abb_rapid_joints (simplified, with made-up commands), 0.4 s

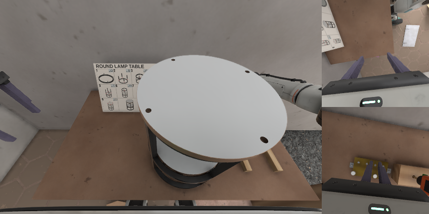R joints 77 36 -106 46 96 -50 10, 647 -384 667, 27 0 -96, 2 -100 0, 20. L joints 91 86 -74 116 98 -105 -62, 348 420 931, 0 0 -100, -100 4 0, 90. Torso joints 278. Base. Head 0 50. Camera 147 0 1243, 64 0 -77, 0 -100 0
T_ROB_R: MoveAbsJ [76.7,36.4,-105.8,46.2,95.9,-49.9,9.9], v10, fine, tool0;
T_ROB_R: g_MoveTo 19.9;
T_ROB_L: MoveAbsJ [90.5,86.2,-73.6,115.7,97.5,-105.5,-62.0], v10, fine, tool0;
T_ROB_L: g_MoveTo 89.8;
Set_torso [278.4];
Set_base [0.0,0.0,0.0];
Set_head [-0.1,49.9];

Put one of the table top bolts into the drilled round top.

T_ROB_R: MoveAbsJ [75.8,35.6,-105.4,44.5,96.2,-49.5,9.0], v20, fine, tool0;
Set_base [-0.1,0.0,0.0];
